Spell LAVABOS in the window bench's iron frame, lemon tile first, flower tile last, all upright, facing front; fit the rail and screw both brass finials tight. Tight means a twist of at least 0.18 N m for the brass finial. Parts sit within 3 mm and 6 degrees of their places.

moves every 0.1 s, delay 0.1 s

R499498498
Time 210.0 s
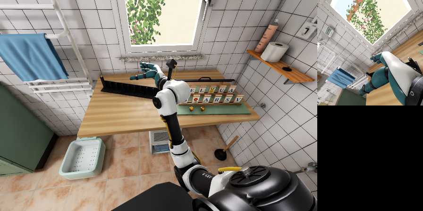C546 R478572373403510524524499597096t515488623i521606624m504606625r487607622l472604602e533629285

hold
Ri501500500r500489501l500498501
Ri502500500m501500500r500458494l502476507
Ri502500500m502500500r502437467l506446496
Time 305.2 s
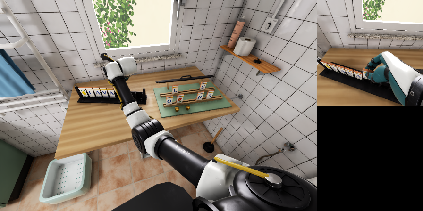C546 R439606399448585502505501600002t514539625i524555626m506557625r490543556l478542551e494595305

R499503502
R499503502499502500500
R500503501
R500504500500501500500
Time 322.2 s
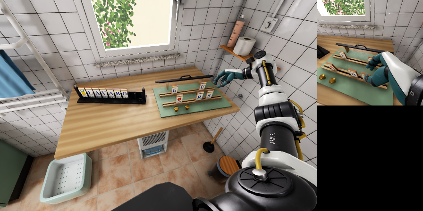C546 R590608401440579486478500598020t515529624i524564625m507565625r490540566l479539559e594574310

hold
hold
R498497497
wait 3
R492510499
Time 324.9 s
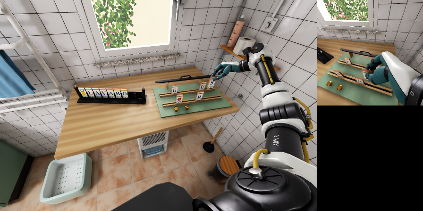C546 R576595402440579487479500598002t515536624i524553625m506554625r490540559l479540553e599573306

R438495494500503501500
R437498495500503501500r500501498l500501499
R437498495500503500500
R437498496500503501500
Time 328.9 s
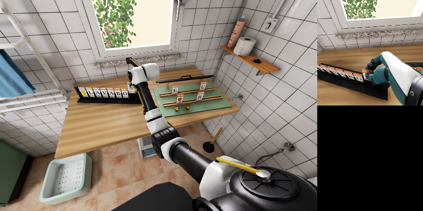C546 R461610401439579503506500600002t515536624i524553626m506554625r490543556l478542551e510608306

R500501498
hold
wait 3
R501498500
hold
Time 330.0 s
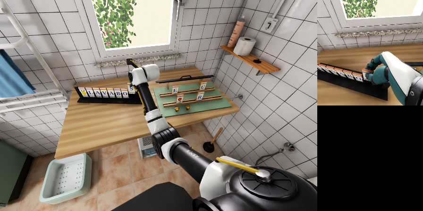C546 R461611402439579503506500600002t515536624i524553626m506554625r490543556l478542551e511608305

R500531498
R500518499
R500507499
R500504499500500500500t500514495m500495498
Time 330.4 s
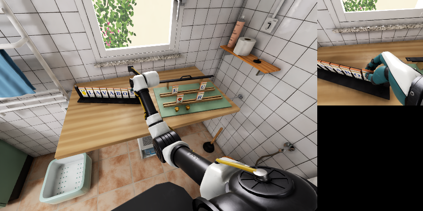C546 R461620402439579503506500600002t515536624i524553625m506553625r490543556l478542551e512611303

hold
hold
hold
Rt500508498i499497499m500498499
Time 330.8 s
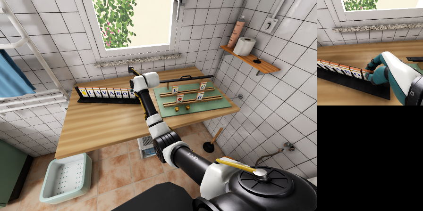C546 R461621402439579503505500600003t515535624i524553625m506553625r490543556l478542551e512611303

R501499499t500501500i500501500m499500500
Rt500498500i500502500m500502500
Rt500496500i500504500m500504500
Ri500504500m500504500
Rm500503500
Rt500501500
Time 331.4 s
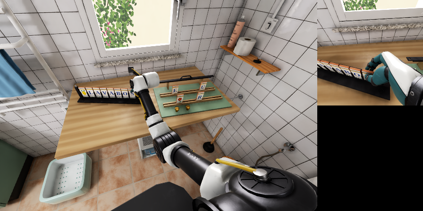C546 R461621402439579503505500600011t514531624i524557625m506557625r490543556l478542551e512611303

Rt500502500
R502487498t500498500i500507500m500506500r500499502l500499502
R504466498r500498506l500497506
R515456496500499500500r500498504l501496507
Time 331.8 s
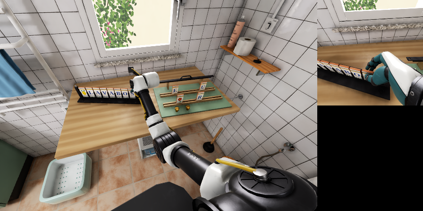C546 R462619402439579503506500600015t514531624i524561625m506561625r490542557l478542552e512610304

R533465493500497500500m500502500r500497504l501499505
R549483490500495499500r500498503l500500503
R558493490500494499500r500499503l500500502
R560496490500493499500
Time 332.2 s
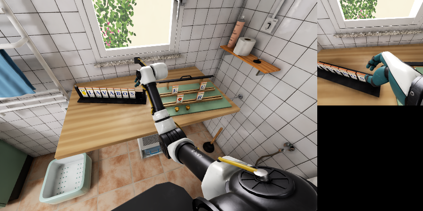C546 R475608400439580501502500600020t514529624i524564625m506564625r490539563l478539558e526612308

R559497490500493499500r500500502
R558497489500494499500
R558498489500494499500
R558498489500494499500r500501501
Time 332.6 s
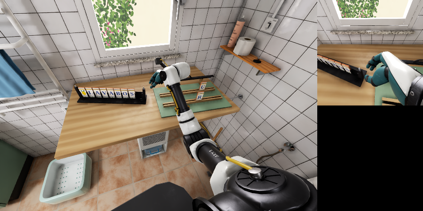C546 R497608396441580497494500600020t514529624i524564625m506564625r490539565l479539559e552612308

R559498490500493499500
R558497490500494499500
R560498490500494499500
R559498489500494499500
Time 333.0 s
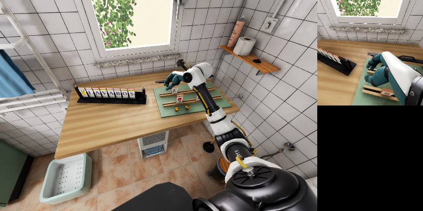C546 R520608393443581492486500599020t514529624i524564625m506564625r491540566l479539559e584601303

R559498489500494499500
R547496491500495499500
R525496495
R506497498
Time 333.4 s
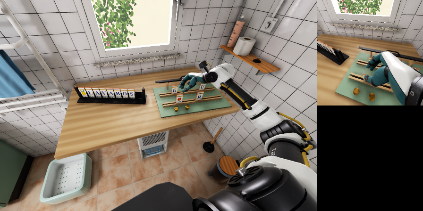C546 R540608390444582488479500598020t514529624i524564625m506564625r491540566l479539559e604578297

hold
hold
hold
hold
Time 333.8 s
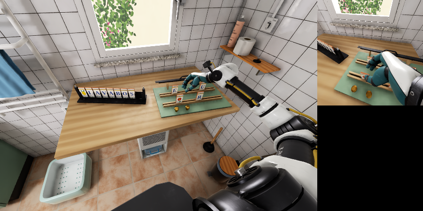C546 R541607390444582488478500598020t514529624i524564625m506564625r491540566l479539559e604578297

R493509501
R486519504
R485526504
R491524502t501505500i500495500m500495500
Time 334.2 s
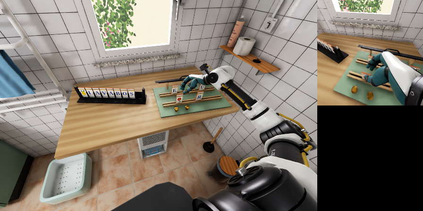C546 R537614391444582487478500598020t514529624i524564625m506564625r491540566l479539559e598589298

R496522500
R499520498t500505500i500494500m500495500
R500512498t500505500i500494500m500495500
R500504498500500500500t500504500i500494500m500495500
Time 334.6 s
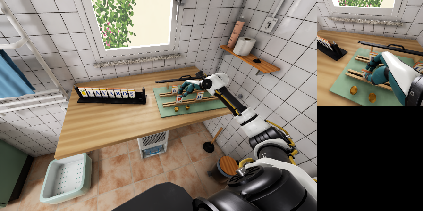C546 R537622391444582488478500598008t515535624i524558626m506558625r491540566l479539559e596594297

R499499499t500505500i500494500m500495500
Rt500500499i500498500m500495500
Rt500506498i499497499m500498499
Rt501512496i498495498m500497498r499500498l500501498
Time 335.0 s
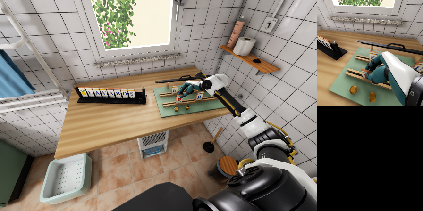C546 R537622391444582487478500598004t515535625i524554626m506554626r491540566l479539559e595594297

Rt502517494i498494497m500496496r500500497l501500497
Rm499495497r500500497l501501497
R500495499i499492497m499493497r500500497l501501497
R500476499t501514496r500500497
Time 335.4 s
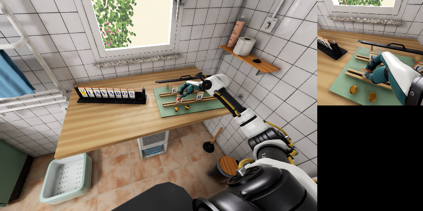C546 R537622391444582487478500598002t515538624i524555626m506556625r490540562l479540556e595594297

R499454499i498491497r500500497l500500498
R498440499r500500497l500500498
R495439499
R481449500500502500500t502515495i498492497r500501498l500501498
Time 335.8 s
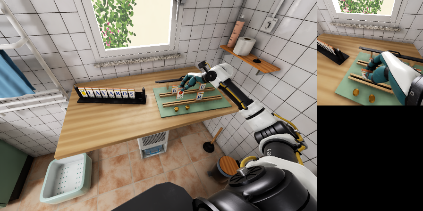C546 R536603391444582488478500598002t515538625i524554626m506555625r490540559l479540553e598585301

R465463501500504500500
R449481503500505500500
R442492504500505500500r499501499l500501499
R438498504500506500500
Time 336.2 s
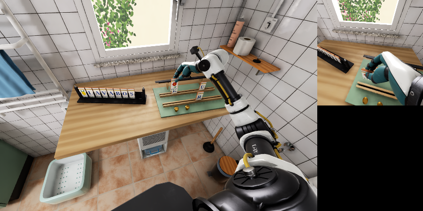C546 R520594392444582491484500599002t515538625i524554626m506555625r490541557l478541552e579598309

R439498503500506500500
R440498503500506500500r500501499
R441498502500506500500
R439499502501506500500
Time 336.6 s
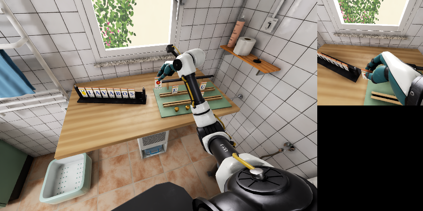C546 R497594394443582495492501600002t515538625i524554626m506555625r490542556l478542551e546607313

R440500503501506499500
R445506505500506499500
R453513507500505499500
R471524509
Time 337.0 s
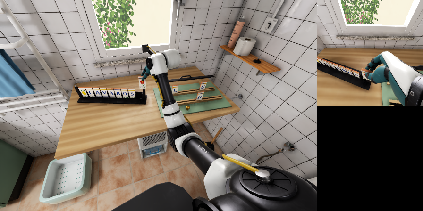C546 R477596396443582499499501600002t515538625i524554626m506555625r490542556l478542551e521607311

R488530509501502500500
R499524506
hold
hold
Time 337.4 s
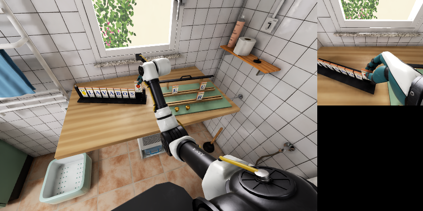C546 R474605399443582500501500600002t515538625i524554626m506555625r490542556l478542551e519609308

hold
hold
R500498499
R500499500
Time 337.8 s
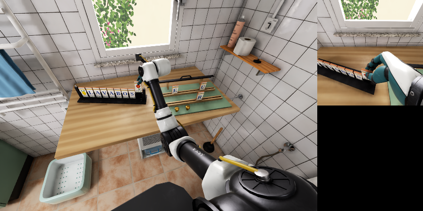C546 R474605399443582500501500600002t515538625i524554626m506555625r490542556l478542551e519609308

R500501501500501500500
R499502501500502500500
R498503502500503500500
R498503502500503500500
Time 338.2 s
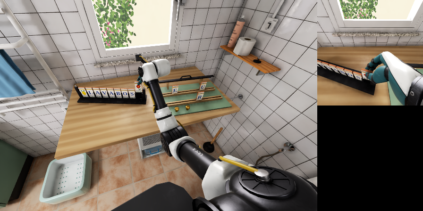C546 R473606400443582502503500600002t515538625i524554626m506555625r490542556l478542551e518609308

R499503502
R500502501
R500503501
R500503500
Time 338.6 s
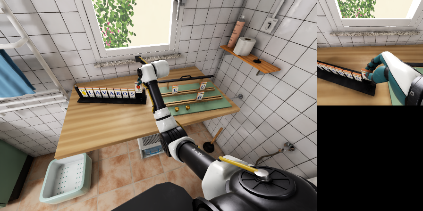C546 R473608401443582502505501600002t515538625i524554626m506555625r490542556l478542551e518609308

R500504499
R500503498
hold
hold
